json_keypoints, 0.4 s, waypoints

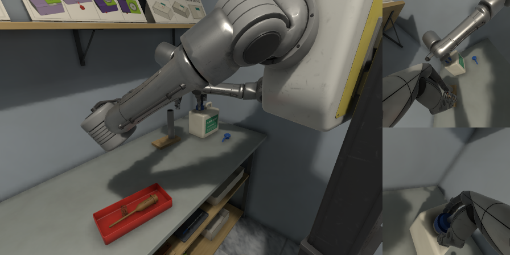R 760 -169 196, 0 -1 -100, 73 -69 1, 53, tips 13 16 134, 26 85 136, 6 86 135, -11 44 63. L 563 100 333, 8 7 -99, -65 76 0, 8, tips 16 -33 134, 17 -66 136, 7 -47 74, -11 -44 66. Base. Camera -183 546 629, 74 -51 -44, -57 -82 0
{"right": {"points": [759.6, -168.3, 316.0, 732.9, -144.0, 195.8, 786.2, -194.5, 196.2], "thumb": [12.9, 15.9, 133.6], "index": [25.9, 85.2, 135.7], "middle": [6.5, 85.9, 135.0], "ring": [-11.0, 44.4, 63.2]}, "left": {"points": [553.3, 92.0, 451.9, 554.1, 110.6, 332.5, 572.2, 89.2, 332.6], "thumb": [15.6, -32.6, 133.9], "index": [16.6, -66.4, 135.8], "middle": [7.1, -47.3, 73.9], "ring": [-10.9, -44.1, 66.0]}, "base": [0.0, 0.0, 0.000]}

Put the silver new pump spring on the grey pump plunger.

{"right": {"points": [759.6, -170.6, 315.3, 722.8, -176.1, 195.4, 796.1, -164.4, 195.3], "thumb": [12.7, 15.8, 133.8], "index": [25.9, 86.2, 134.7], "middle": [6.5, 85.9, 134.9], "ring": [-11.0, 43.8, 70.9]}, "left": {"points": [553.9, 92.2, 451.6, 557.3, 107.9, 332.3, 570.3, 92.7, 332.3], "thumb": [16.6, -43.4, 131.9], "index": [17.7, -56.4, 132.5], "middle": [7.1, -47.5, 74.2], "ring": [-10.9, -44.0, 66.2]}, "base": [0.1, -0.1, -0.001]}
